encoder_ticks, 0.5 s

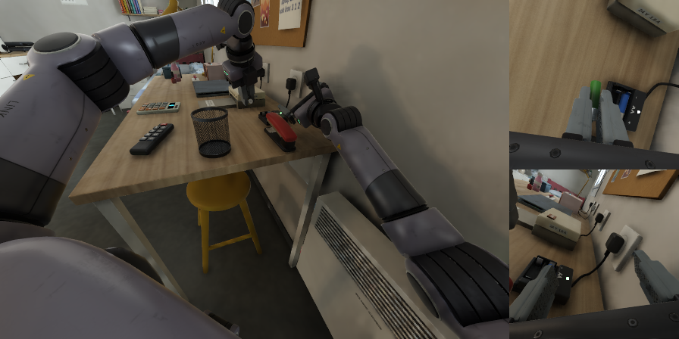R joints 70 -17 -38 50 -156 24 -30, 680 160 840, 76 65 1, 51 -60 62, 94. L joints 117 31 -101 59 -91 84 82, 635 302 832, 45 13 -88, 76 -58 30, 12. Torso joints 38. Camera 137 38 976, 72 35 -60, 43 -90 0
2847,1859,1617,2618,277,2320,1705,94,3384,2402,895,2719,1016,3003,2986,12,38

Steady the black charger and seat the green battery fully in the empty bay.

2855,1870,1588,2618,277,2314,1739,94,3384,2403,894,2721,1016,3003,2988,0,37
